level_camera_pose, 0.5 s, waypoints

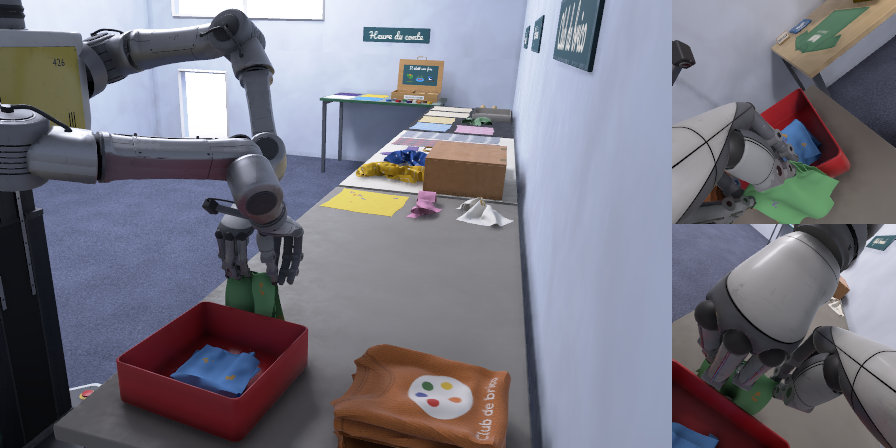R -99 430 931, 0 100 1, 33 -1 94, 0, tips 18 46 134, 28 57 136, 6 48 134, -11 51 132. L -181 430 951, -1 100 -1, 33 1 94, 0, tips 17 -43 134, 27 -55 136, 6 -56 136, -12 -51 132. Base. Camera 586, 1 33 94, 100 -3 0
R475608483500600501533499594000t500500500i500500500m500500500r500500500 L455607488499600499533501594000t500500500i500500500m500500500r500500500 B500500500

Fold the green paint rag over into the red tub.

R472611474500600501533499594000t503529485i492479491m499493496 L452611480500600499533501594000t503469485i494519490m499511494r500499500
